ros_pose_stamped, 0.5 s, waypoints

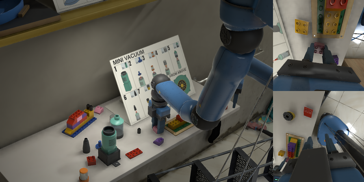R 261 -240 91, 0 0 -100, -95 -30 0, 44. L 450 16 17, 0 0 -100, -93 36 0, 30. Base. Camera -319 1255 1132, 49 -68 -54, -80 -60 3
right_pose: {position: {x: 0.2615, y: -0.2402, z: 0.0908}, orientation: {x: -0.806, y: 0.592, z: 0.000, w: 0.000}}
right_gripper: {position: 0.0444}
left_pose: {position: {x: 0.4505, y: 0.0164, z: 0.0173}, orientation: {x: 0.564, y: -0.826, z: 0.000, w: 0.000}}
left_gripper: {position: 0.0303}
base: {forward: 0.0000, left: 0.0000, turn_left: 0.000}

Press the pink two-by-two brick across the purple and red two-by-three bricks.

right_pose: {position: {x: 0.2616, y: -0.2403, z: 0.0908}, orientation: {x: -0.805, y: 0.593, z: -0.002, w: 0.001}}
right_gripper: {position: 0.0451}
left_pose: {position: {x: 0.4448, y: 0.0016, z: 0.0587}, orientation: {x: 0.564, y: -0.826, z: 0.000, w: 0.000}}
left_gripper: {position: 0.0184}
base: {forward: 0.0003, left: 0.0006, turn_left: 0.000}
